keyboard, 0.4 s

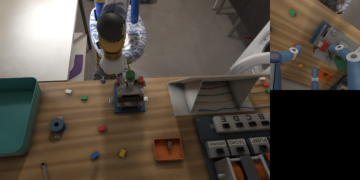R -46 573 393, 0 100 0, 100 0 10, 67, tips 0 -41 147, 38 22 149, -34 20 147. Camera 789, 5 85 52, 100 -6 0

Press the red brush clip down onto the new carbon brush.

> a17 r52 w45 z13 index -7 -4 -1
